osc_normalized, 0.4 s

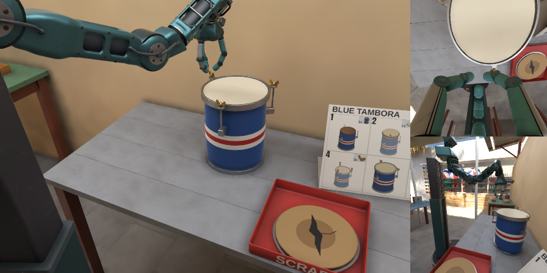R 531 -355 425, -1 -1 -100, -85 -53 1, 22, tips 0 -19 152, 17 10 153, -17 10 153. Base. Camera -494 -412 831, 83 7 -55, 5 -100 -4

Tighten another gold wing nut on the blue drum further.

[-0.009, -0.013, 0.000, 0.000, 0.000, 0.000, 0.70, 0.000, 0.000, 0.000, 0.000, 0.000, 0.000, 0.000, 0.000, 0.000, -0.165, -0.003, 0.058]
